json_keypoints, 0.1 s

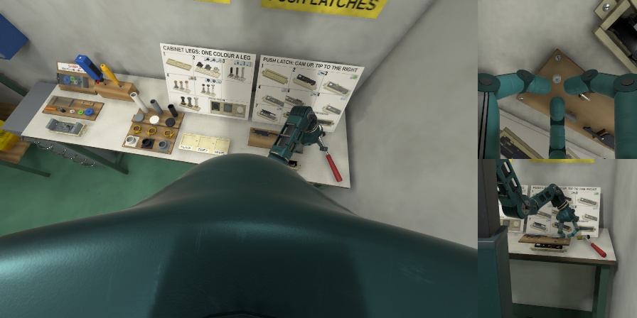R 464 -276 34, 0 0 -100, -4 100 0, 18, tips 0 -17 136, 15 9 136, -15 9 136. Camera 86 2 774, 37 1 -93, 3 -100 0
{"arm": {"points": [464.3, -275.8, 154.0, 464.5, -294.7, 34.0, 463.1, -256.9, 34.0], "thumb": [0.0, -17.3, 136.5], "index": [14.7, 8.5, 136.2], "middle": [-15.0, 8.6, 136.1]}}

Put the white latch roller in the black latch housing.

{"arm": {"points": [465.4, -275.8, 152.4, 466.8, -294.7, 32.4, 462.9, -257.0, 32.4], "thumb": [0.0, -17.5, 136.1], "index": [15.2, 8.3, 136.4], "middle": [-15.0, 8.1, 135.8]}}
